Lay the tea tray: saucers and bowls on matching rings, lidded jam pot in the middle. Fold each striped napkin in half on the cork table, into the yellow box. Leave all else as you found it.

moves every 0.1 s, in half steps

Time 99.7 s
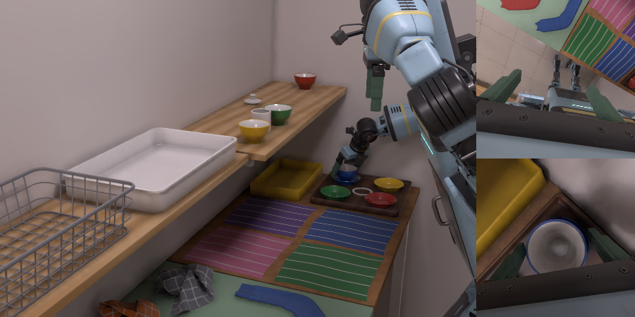C519 R602699785474588539584500555104e685623744 L574579566500600500511500599110e590561501

R503482494
R507470489
R510460483500498500500
R511456472500494498500e527502487
R514450452498488498500e538504479
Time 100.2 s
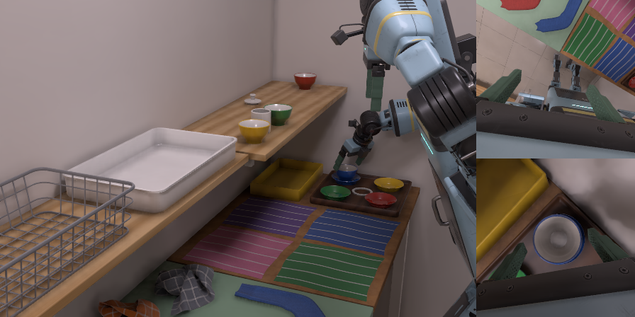C519 R604691781474589539583500556104e690623742 L574579566500600500511500599110e590561501

R516446432496480497500e543500476
R520444419495476495500e545498474
R516442417496476497500
R510446418493476495500
R498442420493476493500
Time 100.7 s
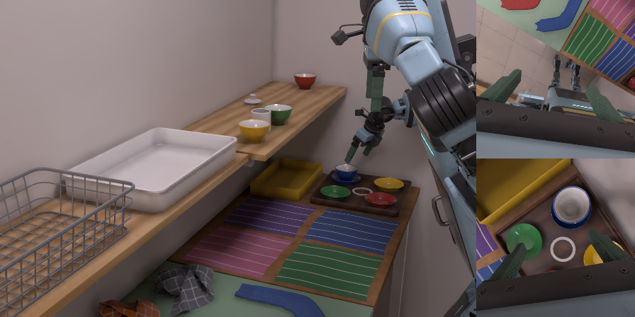C519 R608675760470591529569500572104e701622736 L574579566500600500511500599110e590561501

R486444419493476493500e489494507
R474442421495476493500e466496520
R468440421495476493500e455494530
R466440422495476491500e442490536
R466442422495478491500e430488537
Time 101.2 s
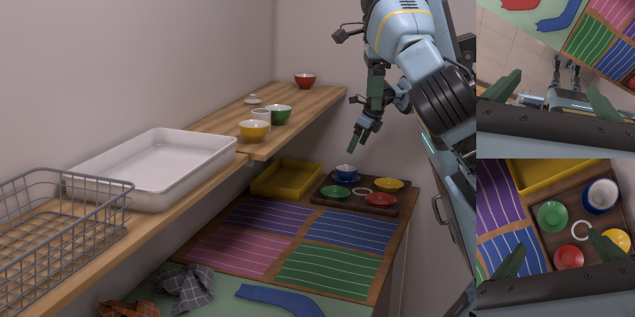C519 R602658739471594519551499586104e692619741 L574579566499600500511500599110e590561500

R468444421495478491500e424490534
R468438421495478493500
R468440423495478493500
R468440425495478495500
R465438428496478497500
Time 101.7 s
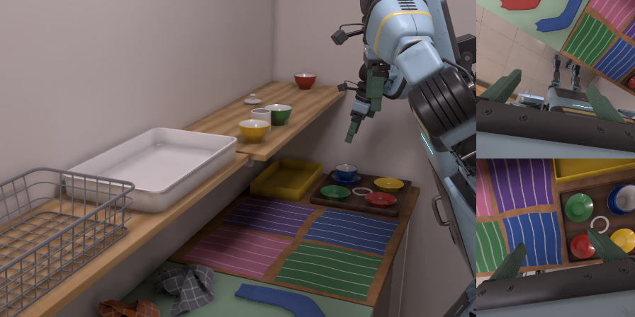C519 R593642717475596509532499595104e668615750 L574579566500600500511500599110e590561501

R461434432498480500500
R460432435499482504500
R460430435499482506500
R460430437501482506500e410458487
R460430439501484506500
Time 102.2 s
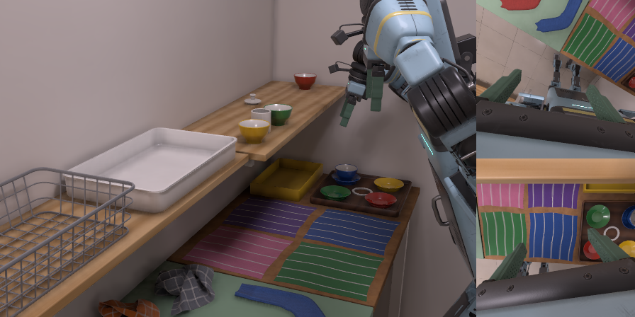C519 R582623700471596504514500599104e641605750 L574579566500600500511500599110e590561501

R460430437501484506500
R458432437501482506500
R454434439501482506500
R441444451499484506500
R427456461499486508500
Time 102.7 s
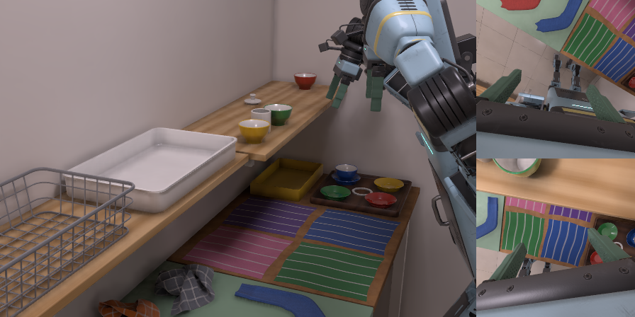C519 R569605683466594499498500600104e619593741 L574579566500600500511500599110e590561501

R414468471499486510500e449478466
R406474476499486510500e454484468
R409480481499488510500e456488467
R415488484499492508500
R427498493499496506500
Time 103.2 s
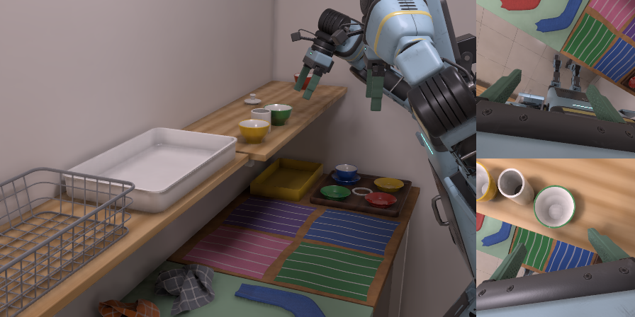C519 R545598677459591495487500599104e606589732 L574579566499600500511500599110e590561501

R437508498
R446512501
R454512502
R470508502
R486502500
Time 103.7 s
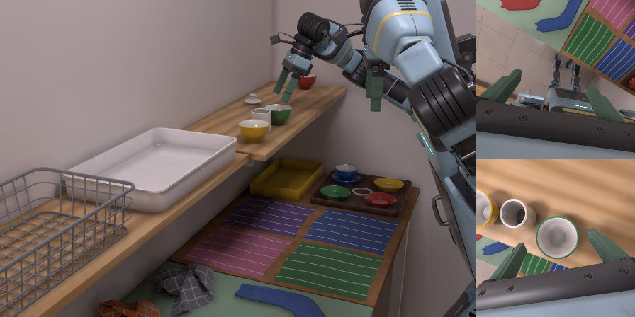C519 R531600677458591494486500599104e599590728 L574579566500600500511500599110e590561501

hold
hold
hold
hold
R500502500
R500506500
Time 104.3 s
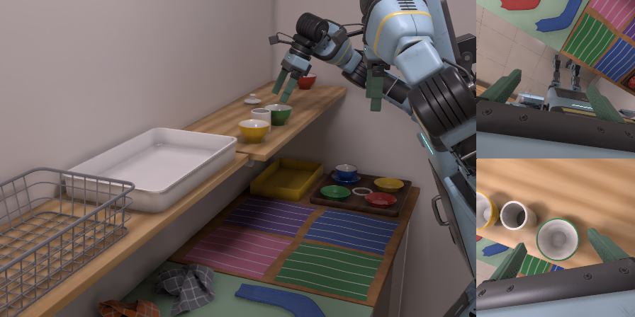C519 R531601677458591494486500599104e599591727 L574579566500600500511500599110e590561501

R498516500
R496524499500498500500
R494528499
R494528499
R496530499
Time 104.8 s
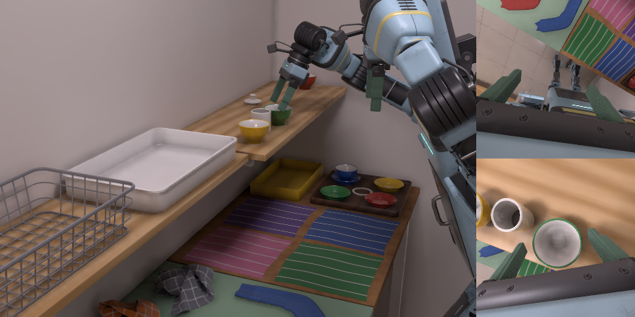C519 R529607677458591494485500599104e599594729 L574579566500600500511500599110e590561501

R496530500
R496528500
R496526499
R496518499
R498508500
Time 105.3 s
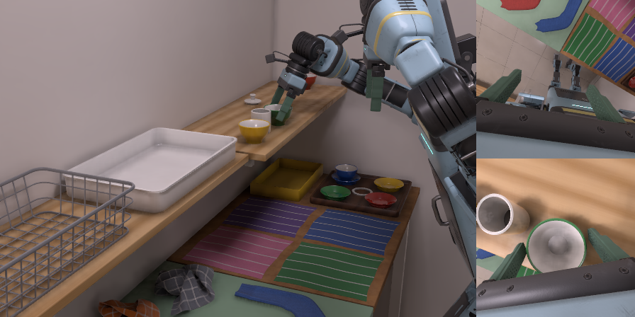C519 R528614677458591494486500599104e599597730 L574579566500600500511500599110e590561501

R500504500
hold
hold
hold
R500500500500500500495
hold
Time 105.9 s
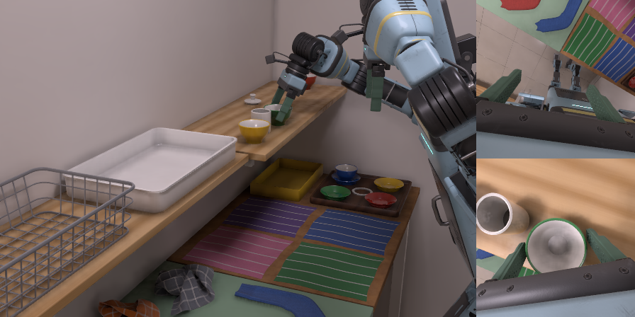C519 R528614677458591494486500599099e599597730 L574579566500600500511500599110e590561501

R500500500500500500495
hold
R500500500500500500495
hold
R500500500500500500495
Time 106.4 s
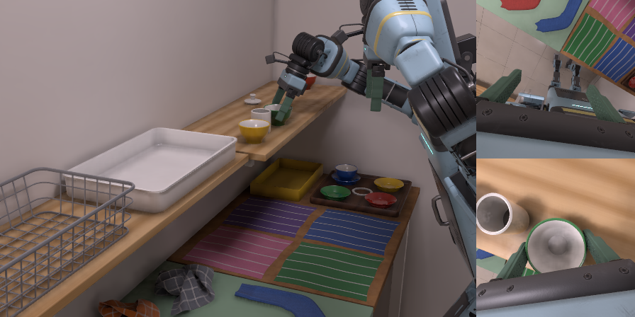C519 R528614677458591494486500599084e599597730 L574579566500600500511500599110e590561501

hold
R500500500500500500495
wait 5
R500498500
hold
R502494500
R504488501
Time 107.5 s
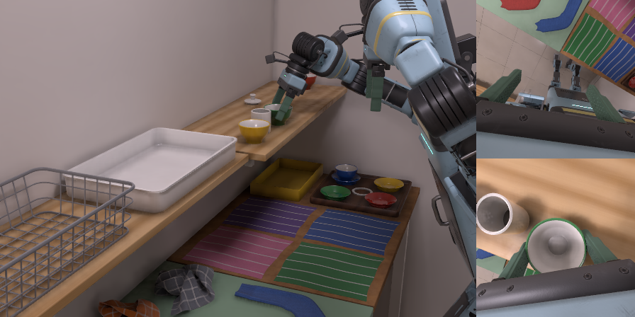C519 R528614677458591494486500599084e599597730 L574579566500600500511500599110e590561501

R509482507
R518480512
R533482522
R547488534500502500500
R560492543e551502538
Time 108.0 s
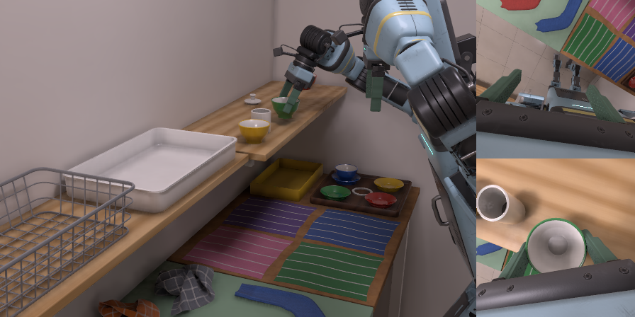C519 R534609680458590494486500599084e605597734 L574579566500600500511500599110e590561501

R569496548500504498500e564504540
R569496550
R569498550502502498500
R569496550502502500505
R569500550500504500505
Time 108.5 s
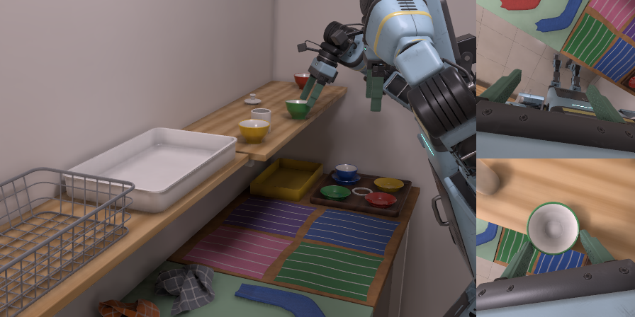C519 R554608695458590496489500599080e623599744 L574579566500600500511500599110e590561501

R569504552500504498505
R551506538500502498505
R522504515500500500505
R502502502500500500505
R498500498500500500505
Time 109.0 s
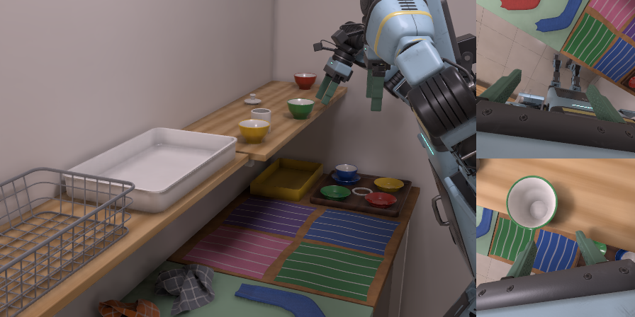C519 R565609702458591496490500600066e634603748 L574579566500600500511500599110e590561501

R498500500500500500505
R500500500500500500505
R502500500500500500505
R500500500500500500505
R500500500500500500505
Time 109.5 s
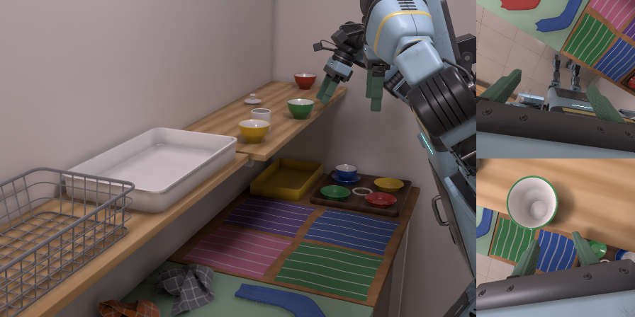C519 R565609702458591496490500600055e634603748 L574579566500600500511500599110e590561501

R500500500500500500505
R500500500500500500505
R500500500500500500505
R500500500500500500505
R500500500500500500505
